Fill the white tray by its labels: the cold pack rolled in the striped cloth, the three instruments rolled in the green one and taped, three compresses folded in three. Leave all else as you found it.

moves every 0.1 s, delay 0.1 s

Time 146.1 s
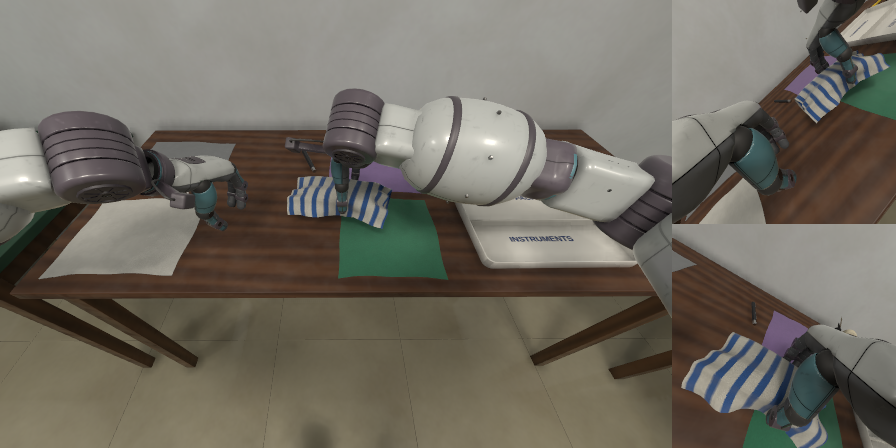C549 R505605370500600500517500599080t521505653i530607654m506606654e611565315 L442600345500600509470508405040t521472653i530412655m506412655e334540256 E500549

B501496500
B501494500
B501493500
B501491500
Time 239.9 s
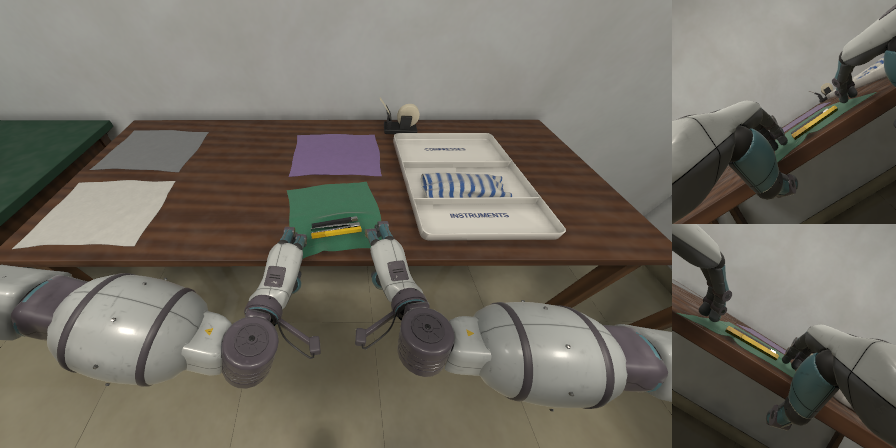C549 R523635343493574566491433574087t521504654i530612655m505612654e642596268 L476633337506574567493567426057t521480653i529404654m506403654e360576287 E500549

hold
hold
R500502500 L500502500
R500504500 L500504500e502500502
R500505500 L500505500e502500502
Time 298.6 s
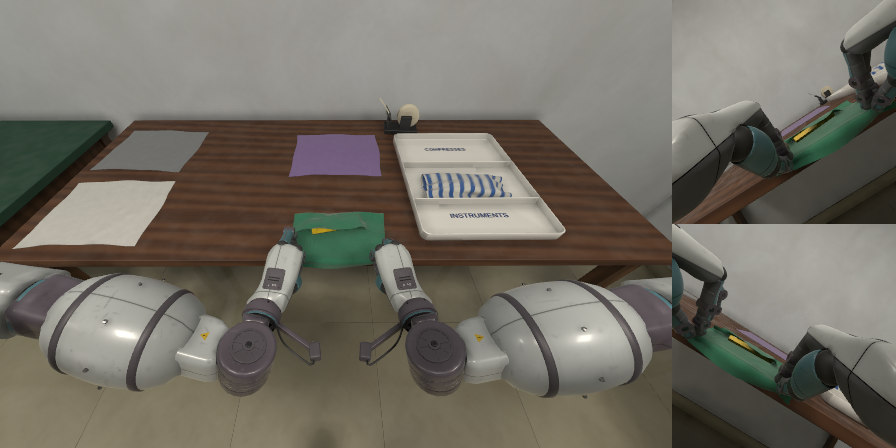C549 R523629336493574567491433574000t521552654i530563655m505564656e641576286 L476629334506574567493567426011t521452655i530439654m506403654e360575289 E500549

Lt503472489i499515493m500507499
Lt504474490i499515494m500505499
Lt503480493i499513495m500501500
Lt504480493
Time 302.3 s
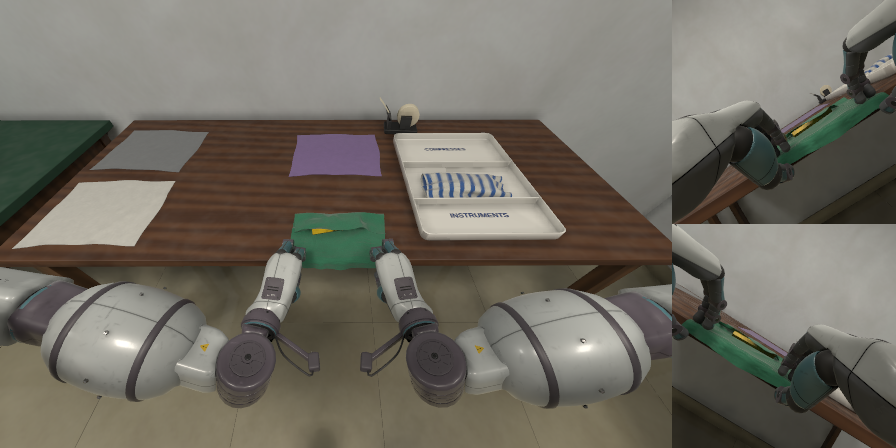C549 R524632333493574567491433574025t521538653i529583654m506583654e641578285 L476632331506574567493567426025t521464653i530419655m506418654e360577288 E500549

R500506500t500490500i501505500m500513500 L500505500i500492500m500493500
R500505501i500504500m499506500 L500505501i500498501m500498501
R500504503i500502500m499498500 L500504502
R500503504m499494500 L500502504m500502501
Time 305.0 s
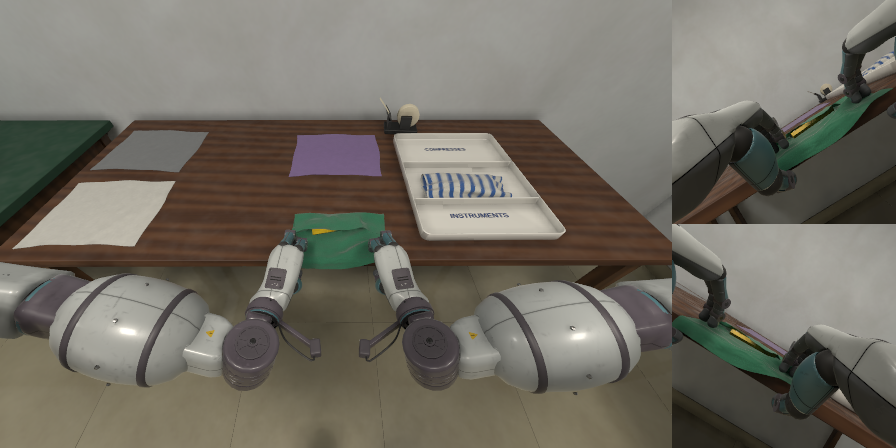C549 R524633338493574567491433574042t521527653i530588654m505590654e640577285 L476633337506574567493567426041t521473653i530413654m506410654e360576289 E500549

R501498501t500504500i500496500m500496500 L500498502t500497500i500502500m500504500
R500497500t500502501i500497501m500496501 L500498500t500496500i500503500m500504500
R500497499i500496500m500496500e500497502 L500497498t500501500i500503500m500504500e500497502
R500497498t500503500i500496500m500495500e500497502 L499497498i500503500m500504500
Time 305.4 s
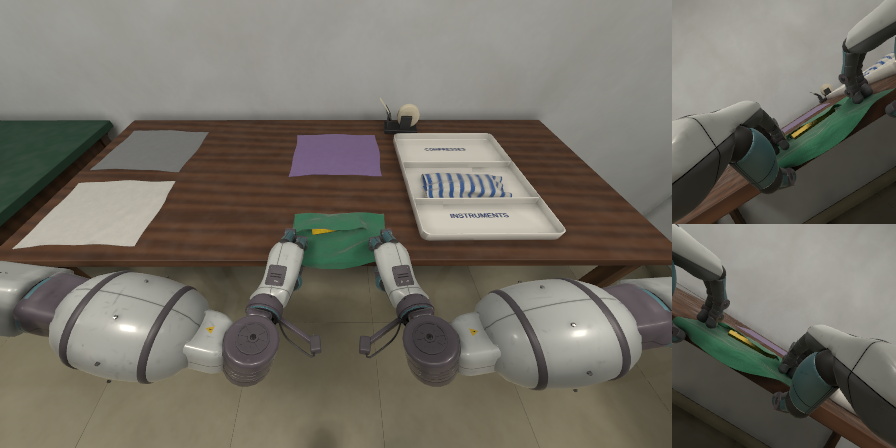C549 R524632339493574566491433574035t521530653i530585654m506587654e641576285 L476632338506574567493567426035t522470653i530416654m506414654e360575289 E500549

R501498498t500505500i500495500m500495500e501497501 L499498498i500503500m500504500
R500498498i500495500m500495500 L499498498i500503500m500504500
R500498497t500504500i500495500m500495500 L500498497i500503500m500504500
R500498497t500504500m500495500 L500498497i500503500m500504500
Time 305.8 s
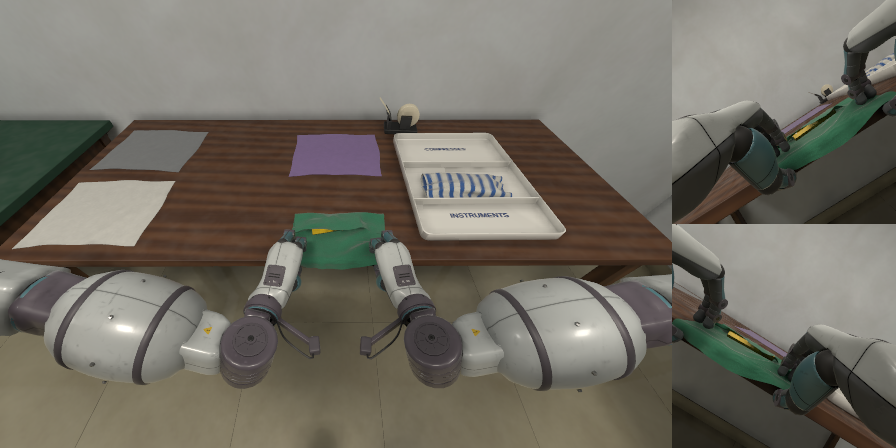C549 R524631338493574567491433574025t522534653i530580655m506581655e641575286 L476631337506574567493567426032t521471653i530419654m506419654e360574289 E500549

Rt500504500i500498500 L500499498i500503500m500504500
R500499500t500506498i500496499m500498499 Lt500498500i500499500m500499500
Rt499500500i499500500m500499500 Lt501491499i500503500m500501500
R500500500t500501500i500499500 Lt500497500i500501500m500501500
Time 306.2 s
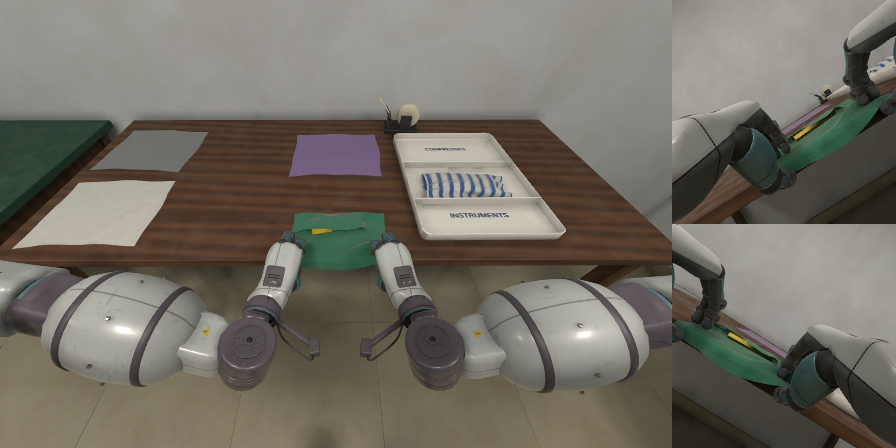C549 R524630338492574567491433574015t522540653i530575654m506576654e641575286 L476630336506574567493567426028t521471653i530423654m506423654e360574289 E500549

Rt500506499i500496499m500498500 Lt500496500i500503500
Rt501514496i500492497m500495498 Lt499497500
Rt500499500i500502500m500501500 Lt500495500
hold
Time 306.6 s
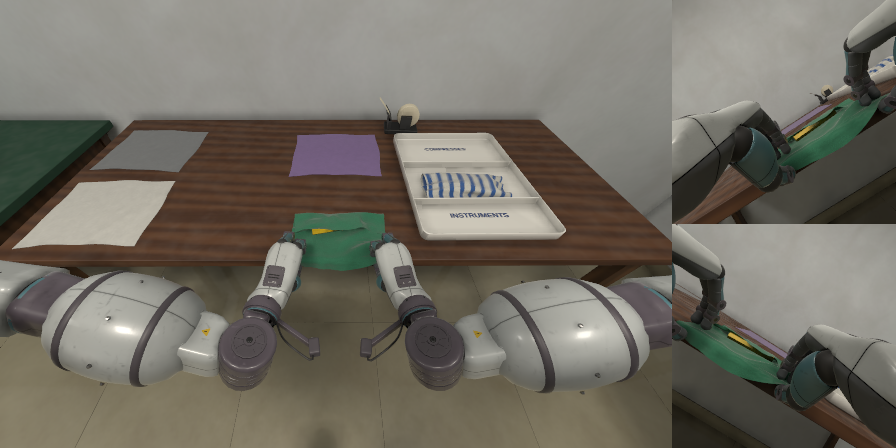C549 R524630337492574567491433574010t522543652i530572654m506574654e641575286 L476630336506574567493567426022t522466653i530424654m506424654e360574289 E500549

Rt499494502i500506502m500503501 Lt500496500
Rt499496502 Lt500496499i500502500m500501500
Rt500499500 Lt501487497i500508498m500504499
Rt500501500 Lt500498500i500499500m500500501
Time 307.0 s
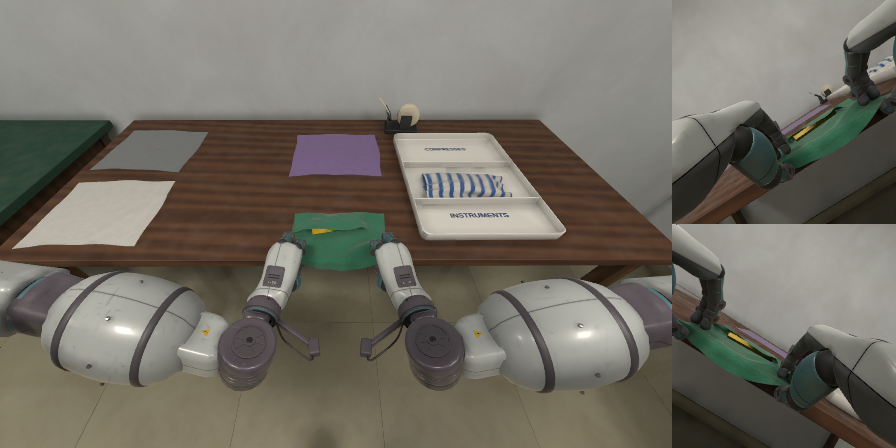C549 R524630338493574567491433574015t521540654i530575654m506575654e641575286 L476630336506574567493567426017t522462653i530425654m506425654e360574289 E500549

Lt500494499i500501500m500501500
Lt501490497i500503499m500502499
hold
R500500500t500503500i500497500m500497500 L500500501t501491498
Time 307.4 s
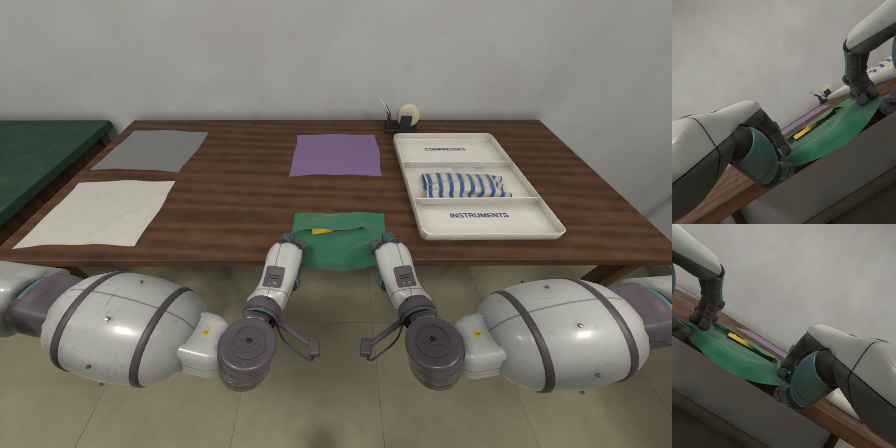C549 R524630338493574567491433574015t521540653i530575654m506575654e641575286 L476630336506574567493567426013t522460653i530427654m506426654e360574289 E500549

R500499499t501506498i500497499m500499499 L499500500t500497500i500497501m500498501
R500499498t500502500i500499500m500499500 L499501498t499504501i500491502m500494501
R500499497i500498500m500497500 L499503495t499510501i500486502m500489501
R500499497t500498501i500497501 L499504493t499506501i500493501m500495501
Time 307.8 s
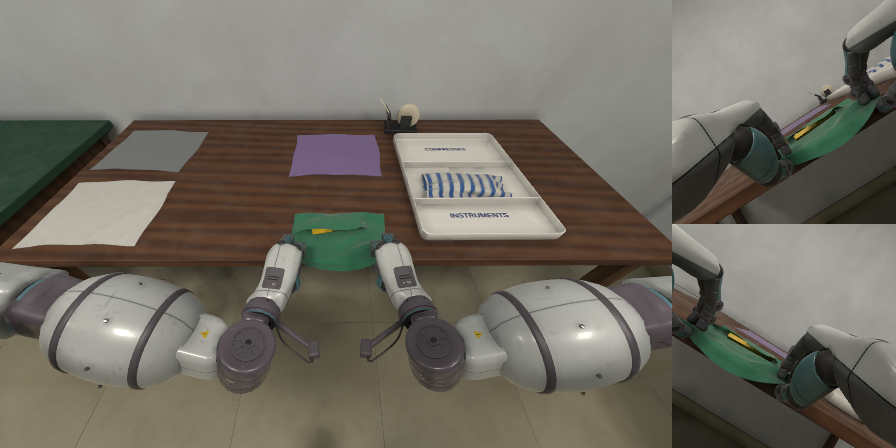C549 R524630337492574567491433574009t522544653i530573654m506574654e641575285 L476630335506574567493567426009t522457652i530429653m506426654e360575288 E500549

R500499497i500496500m500496500 L499505492t500506501i500494501m500495501
R501499498t500499500i500495500m500495500 L500506493t500502500i500499500m500499500e502503501
Ri500494500 L500507495t500505500i500495500m500496500
Rm500495500 L500507497t500507500i500493500m500494500
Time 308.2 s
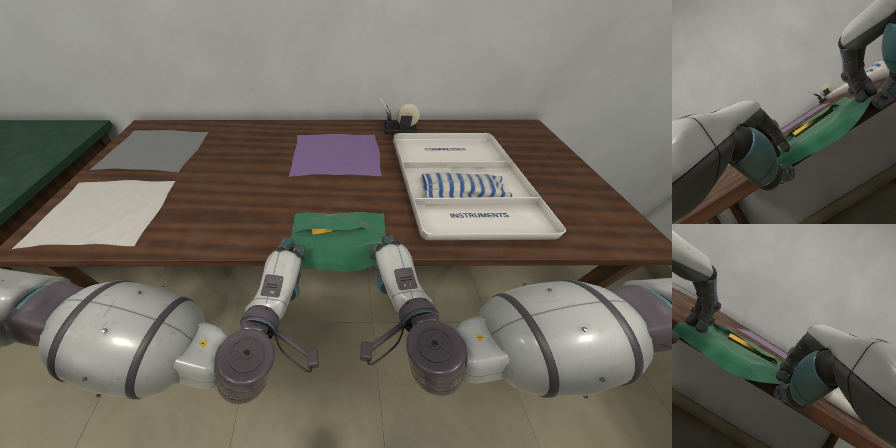C549 R524630336493574567491433574007t522542654i530569655m506569654e641575285 L475632332506574567493567426026t521465653i530419655m506418655e360576287 E500549

Ri500494500m500495500 L500507499t500509500i500490499m500491499
Ri500494499m500495500 L500507502i500492499m500493499
Rm500494499 L500505504i500494499m500495499
Rt501511498i500494498m501496498 L500502505t500501500i500497500
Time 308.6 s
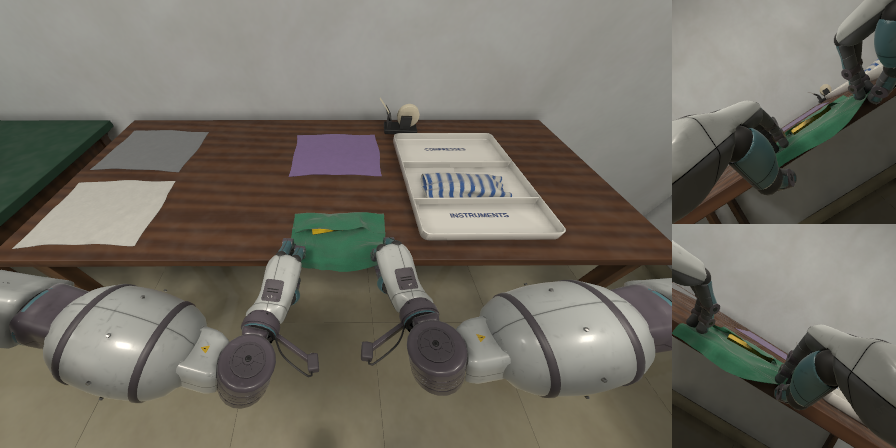C549 R524629336492574567491433574003t521542653i530564655m505566655e642575285 L475634331506574567493568427042t521472653i530410654m506409654e360577288 E500549

R500502500t502520494i499489495m501493496 L500501506m500501500
Rt503526491i499485493m501491495 L500500506i500502501
L500500504i500504501m500503501
Rt503522492 L500501503
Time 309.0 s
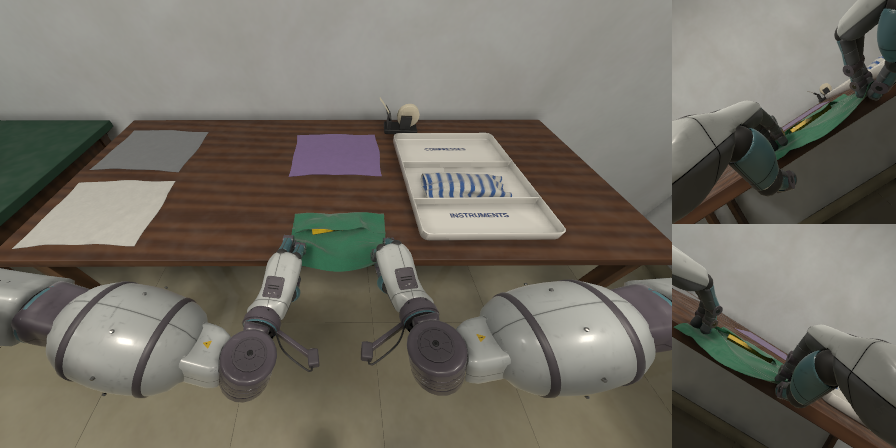C549 R524629336493574567491433573000t521546653i530562655m506564654e641575285 L475635333506574567493567426048t521474653i530406654m506406654e360577288 E500549

Lm500503501
Li500503500m501503500
Lm501503500
Li500503499m500504500
L500503500500500500500t500501500m500503500
L500503499502500500500
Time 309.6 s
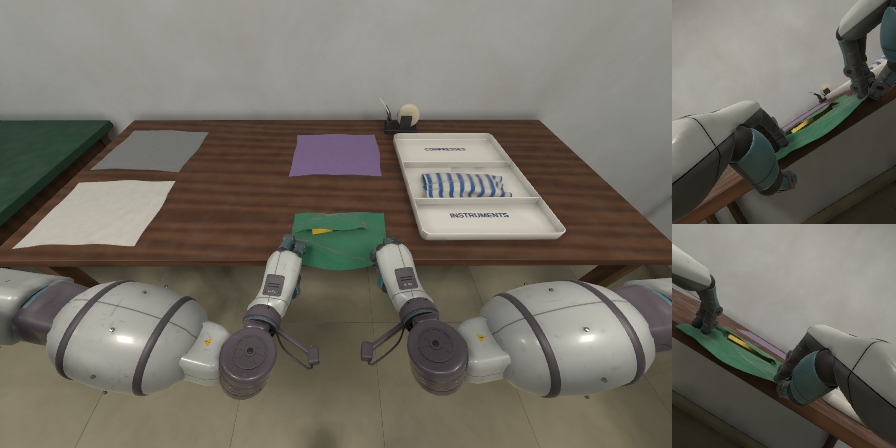C549 R524629336493574567491433573000t520549652i532562655m506563654e641575285 L475634334506574567493568427046t521474653i530409655m506408655e360577288 E500549

L500504498503500499500t501500500i500501500m500502499
L500503499503500499500t501494500i500503500m500504499e503503501
L500502501503500500500t500499500i500501500m500502499
L501500502t500497500i500504500m500501500
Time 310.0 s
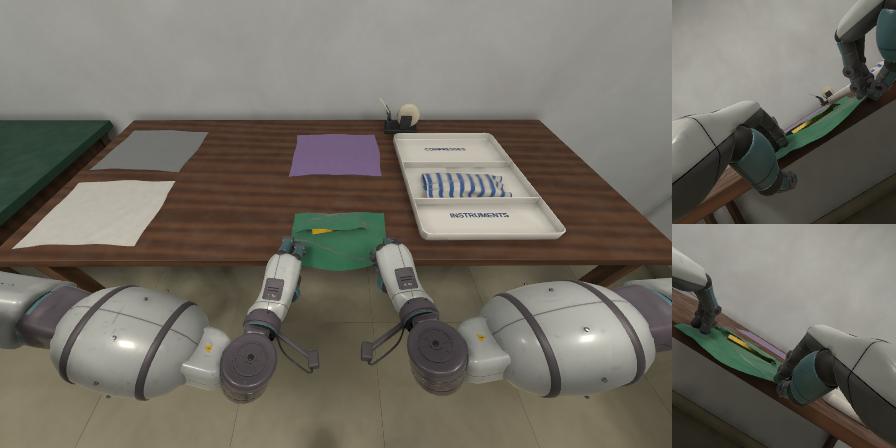C549 R524629336493574567491433573000t520549652i532562655m506563654e641575285 L475634333507571570493570429046t521475653i530409655m506408655e360578287 E500549

L501500502501500500500t499496500i500505500
L500499503502500500500t500496500
L500499503502500500500t500496500i500505500
L500500502502500500500t500496500i500505500
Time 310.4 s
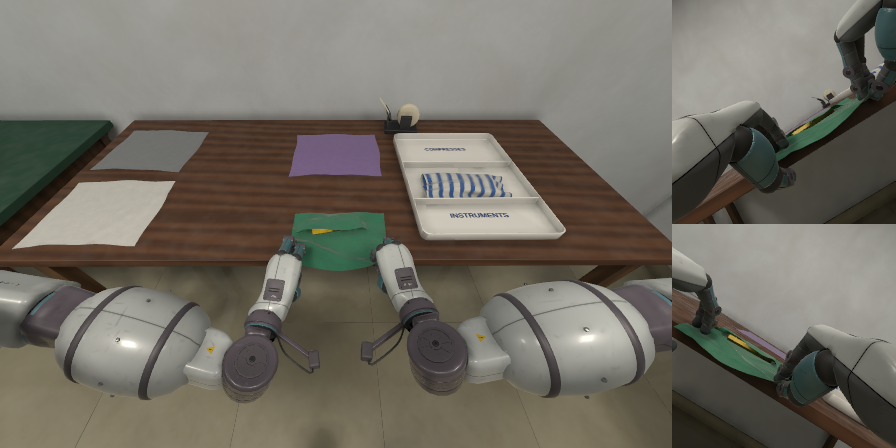C549 R524629336493574567491433573000t520549652i532562655m506563654e641575285 L475634334507568573493573432038t521469653i530412655m506409655e361579288 E500549

L500499502502500499500i500505500
L500499502t500496500i500506500
L500499503501500500500t500497500i500506500
Lt500501500i500502500m500501500
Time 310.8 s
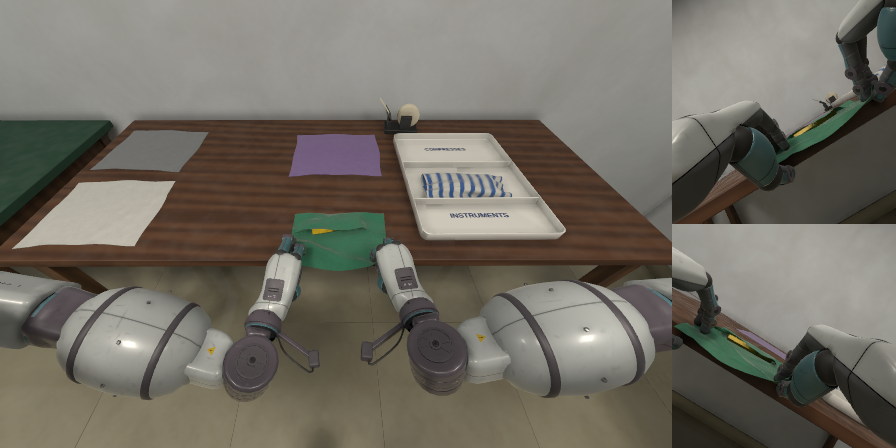C549 R524629336493574567491433573000t520549652i532562655m506563654e641575285 L475633335507566574494575434032t522465653i530417655m506409655e361579288 E500549

Lt500494498i500506498m500505499
L500501501t499500500i500503500m500502500
L500500501t500497501i500505500m500504500
L500499501497500500500t500503501i500501500m500506500
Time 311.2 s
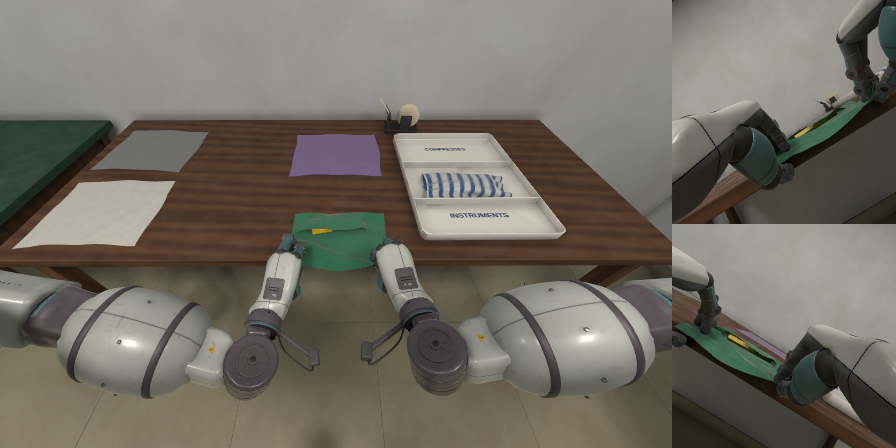C549 R524629336493574567491433573000t520549652i532562655m506563654e641575285 L475633336507566575494575435025t522461652i530420655m506412654e361579288 E500549

L500498502494500501500t500503500i500500499m500509500
L500497502491500501500m500511500e498488503
L500496502492500501500t500493499i500507499m500499500
Lt501489498i500508499m500498499
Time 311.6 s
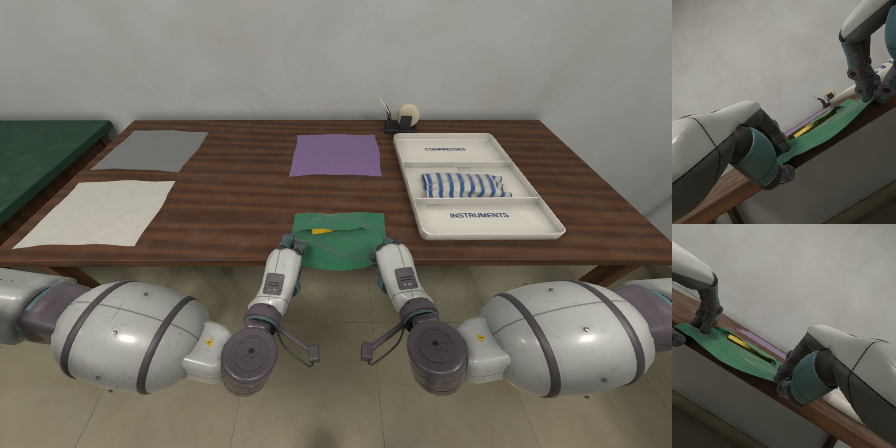C549 R524629336493574567491433573000t520549652i532562655m506563654e642575285 L475632336507571570493571429024t521465653i530420654m506420655e360576288 E500549

Lt500499500i500501500m500504499
L500501500i500499500m500505500
hold
Lt500496499i500503499m500500499
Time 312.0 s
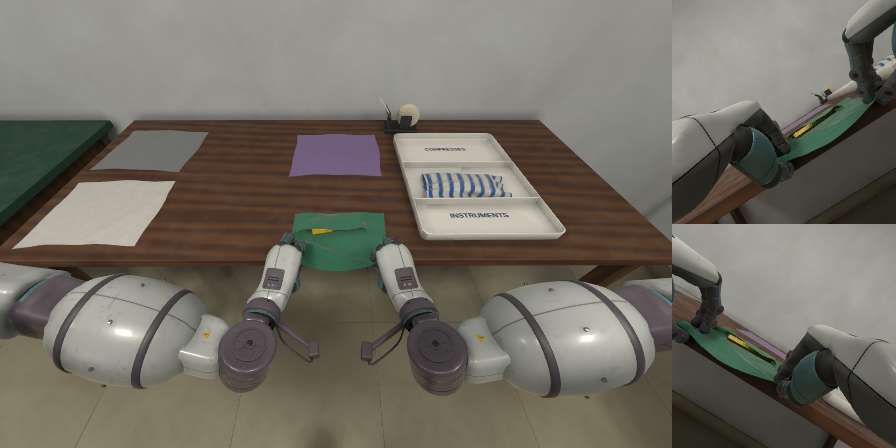C549 R524629336493574567491433573000t520549652i532562655m506563654e641575285 L475632336506574567493568427018t521461653i530424654m506422654e360575288 E500549

Lt501493498i500505499m500501499
L500502500501500500500t501492498
L500503500504500500500t500497500i500503500m499500500
L500505499508500499500t500498500
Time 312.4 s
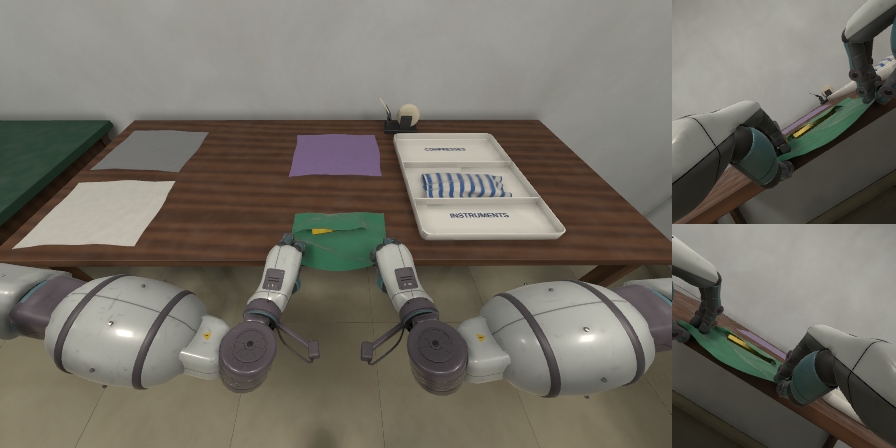C549 R524629336493574567491433573000t520549652i532562655m506563654e641575285 L475632336506573568493569428014t522458652i530424654m506423654e360575288 E500549

L500506500510500499500
L500505501509500499500t500498500i500504499m501501500e505509501
L500502502504500500500
L500499504500500500500
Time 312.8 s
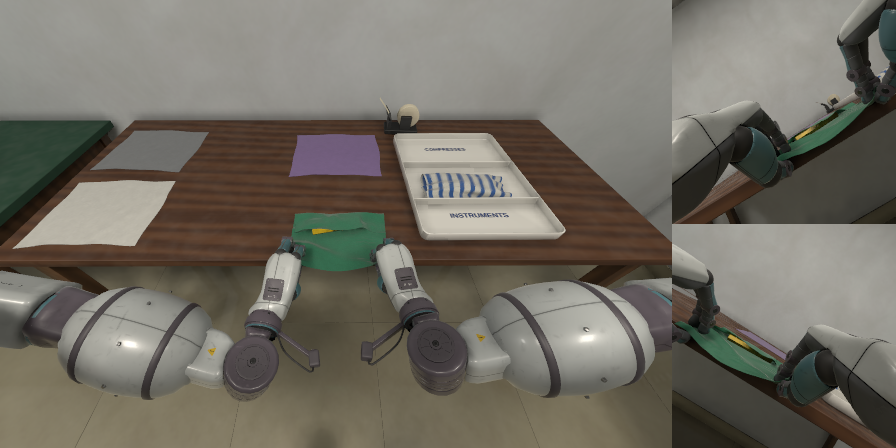C549 R524629336493574567491433573000t520549652i532562655m506563654e642575285 L475632335507564577494577436013t522457652i530424655m506423654e361579288 E500549

L500498504t500499500
L500497503499500500500
L500495503498500500500t499500500i500499500
L500494503498500501500t500501501i500497501m500500501
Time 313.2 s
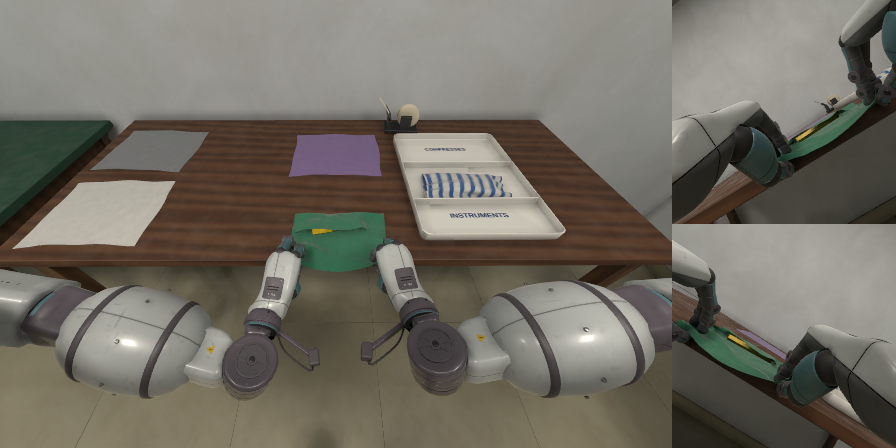C549 R524629336493574567491433573000t520549652i532562655m506563654e641575285 L475631336507565575494576435013t522459653i530428654m506424654e361579288 E500549

L500494502498500501500i500496501
L500495501t500499500
Lt500497499
hold
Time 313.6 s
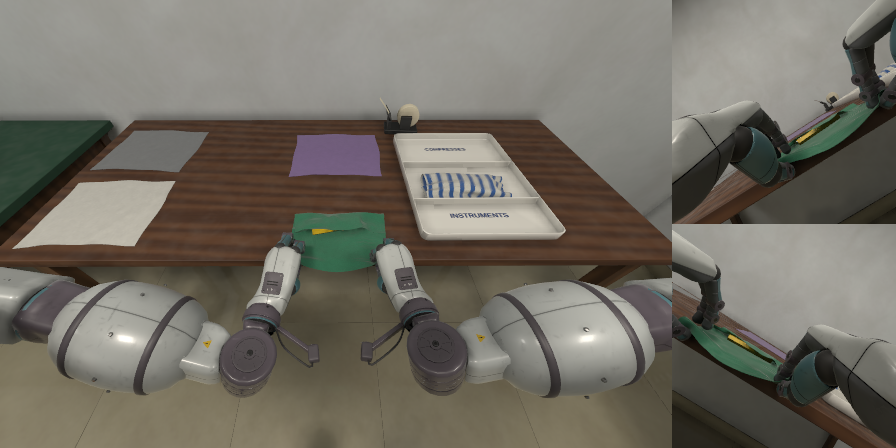C549 R524629336493574567491433573000t520549652i532562655m506563654e641575285 L475629336507567573493574433018t522462654i530424655m506424655e360577288 E500549

hold
Lt499497499
L501500501498500500500t500497499i500503500m500503500
L501500501493500500500t500493498i500504499m500502499
L501499501491500501500t501492498i500504499e498489504
L501498500494500501500i500503499m500501499
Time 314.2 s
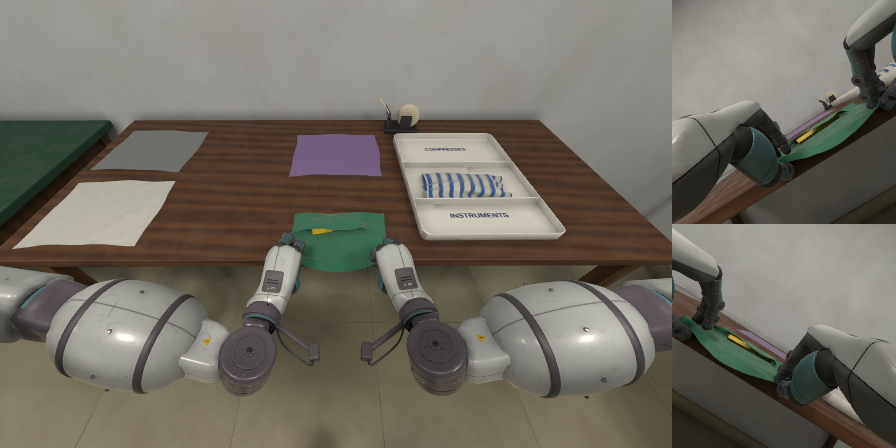C549 R524629336493574567491433573000t520549652i532562655m506563654e641575285 L475629336507570571494571430014t521460653i530426655m506426654e360576288 E500549

L501498500
L500499501499500500500
hold
hold
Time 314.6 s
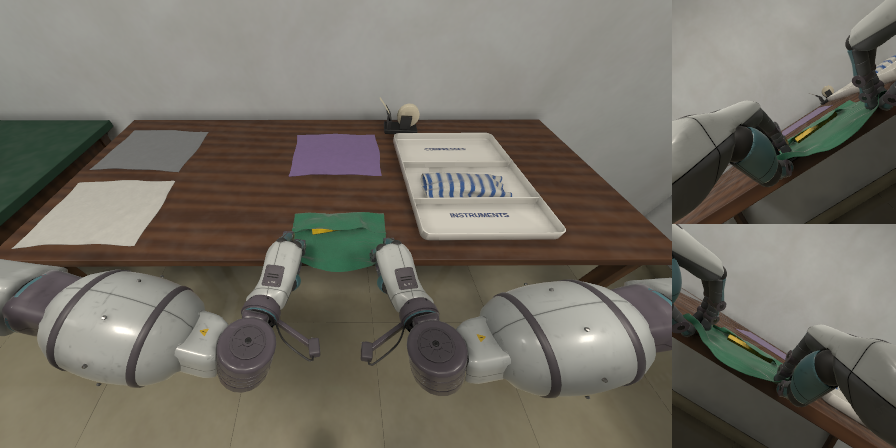C549 R524629336493574567491433573000t520549652i532562655m506563654e641575285 L476629335506574567493567426008t522456652i530429654m506426654e360573289 E500549

hold
hold
L500500500
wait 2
L500500501t500498500
Lt500497499i500501499m500501500
Lt500496499i500502499
Lt500495499m500502500
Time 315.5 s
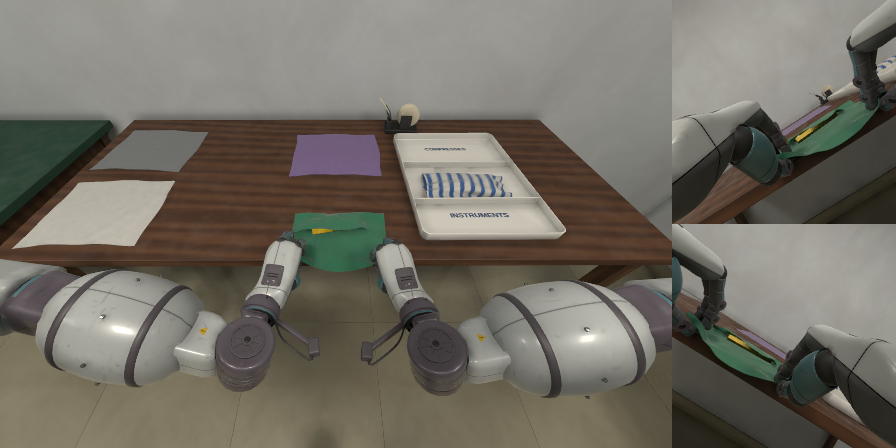C549 R524629336493574567491433573000t520549652i532562655m506563654e641575285 L476628335506574567493567426006t522455652i530429653m506427654e359573289 E500549

Lt500495499i500502500
Lt500495499i500502500
Lt500499500i500500501
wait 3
R500499501498500500500 L500498502499500500500i500501500
R500496502496500500500 L500495502497500500500
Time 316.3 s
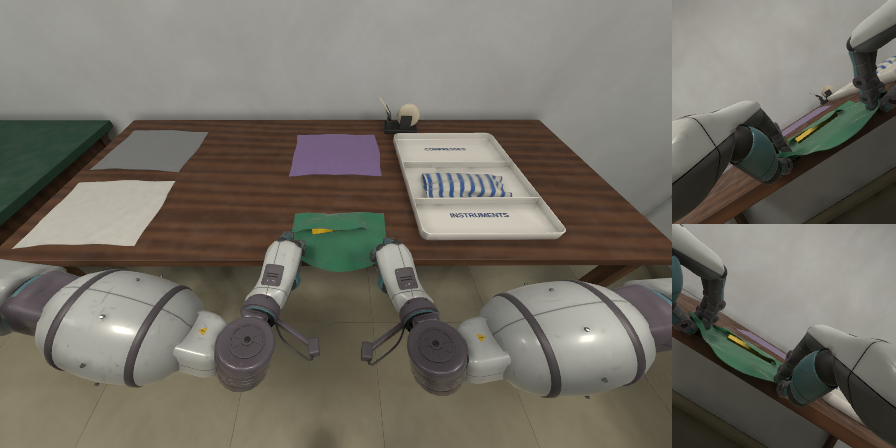C549 R524629336493574567491433573000t520549652i532562655m506563654e641575285 L476628335506574567493567426002t522452652i530431654m506429654e359573289 E500549

R501491504494500500500 L500491503495500500500
R501487506493500499500e503482504 L500488504493500501500m500501500
R501484508492500498500 L500487505492500502500t500498499
R500484509490499498500 L500486506490501502500t500497499i500501499
